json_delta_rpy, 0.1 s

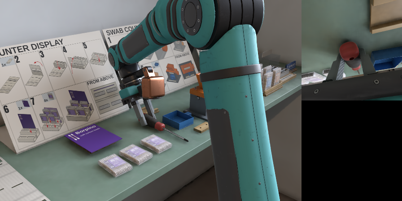R 653 -196 17, -50 -6 -86, 12 -99 0, 33. Camera -125 416 500, 72 -58 -39, -62 -78 0

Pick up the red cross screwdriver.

{"arm": {"position": {"x": 0.2, "y": 0.0, "z": 6.6}, "grip": 0.00}}
